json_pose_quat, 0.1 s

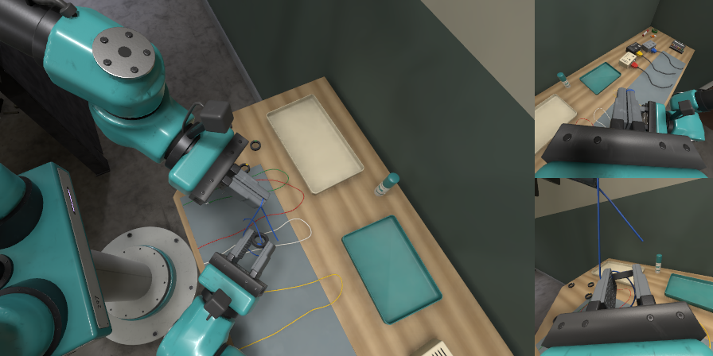R 549 -254 189, 87 48 11, 48 -88 8, 28. L 565 -218 319, 48 -79 -39, -85 -52 0, 0. Camera 528 -335 686, 16 34 -93, 89 -45 -1
{"right": {"position": [0.549, -0.254, 0.189], "rotation": [0.156, -0.638, -0.195, -0.728], "gripper": 0.028}, "left": {"position": [0.565, -0.218, 0.319], "rotation": [0.271, 0.727, -0.405, 0.483], "gripper": 0.000}}

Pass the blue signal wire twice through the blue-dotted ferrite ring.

{"right": {"position": [0.548, -0.254, 0.187], "rotation": [0.154, -0.639, -0.199, -0.727], "gripper": 0.000}, "left": {"position": [0.565, -0.217, 0.323], "rotation": [0.258, 0.741, -0.409, 0.466]}}
